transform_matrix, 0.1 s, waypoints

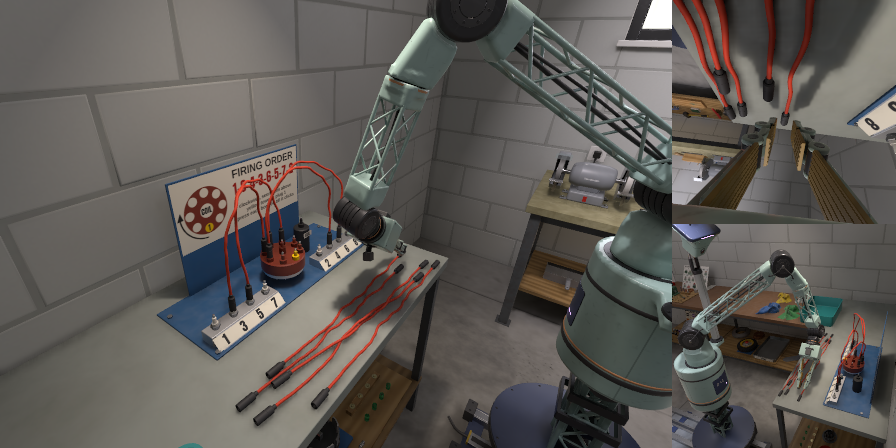R 649 127 63, 0 -77 -64, 100 0 0, 27. Base. Camera 249 1042 661, 51 -73 -47, -81 -58 2
matrix: 0.001 1.000 0.005 0.649 0.642 0.003 -0.767 0.127 -0.767 0.004 -0.642 0.063; gripper: 0.027
base: 0.000 0.000 0.000

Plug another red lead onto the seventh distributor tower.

matrix: 0.001 1.000 0.005 0.651 0.644 0.004 -0.765 0.094 -0.765 0.004 -0.644 0.047
base: 0.001 0.000 0.000
